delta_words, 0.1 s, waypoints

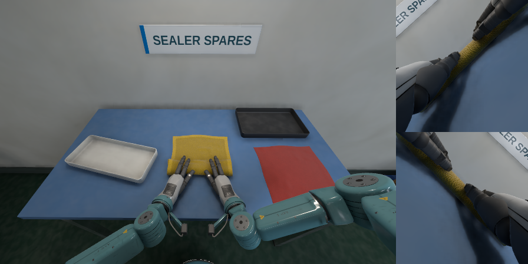R 77 587 273, -8 88 48, -16 -48 86, 29, tips 56 104 74, 27 144 96, 4 153 103. L -67 586 275, 12 88 47, -21 48 -85, 29, tips 56 -104 74, 27 -144 96, 4 -152 104. Base. Head 0 46. Camera 1348, 0 72 70, 100 0 0

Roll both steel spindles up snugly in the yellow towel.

R right 1 down 3 away 14 tipnear 1 close 2t501500500i500499501m500497503 L right 1 down 2 away 14 tipnear 1 close 1t500500500i500501501m500503503 B499500500 E504501
